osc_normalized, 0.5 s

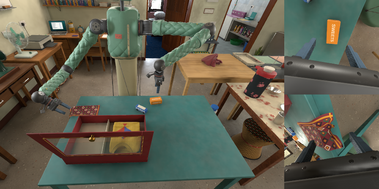R 712 -452 13, 0 72 -70, -12 -69 -71, 90. L 624 285 161, 0 0 -100, -100 0 0, 80. Base. Camera 1501 96 813, -77 6 -63, 5 100 3

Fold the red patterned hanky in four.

[0.004, 0.223, -0.023, 0.003, 0.000, -0.009, -0.71, -0.001, 0.002, 0.000, 0.000, 0.000, 0.000, -0.46, 0.000, 0.000, 0.000]
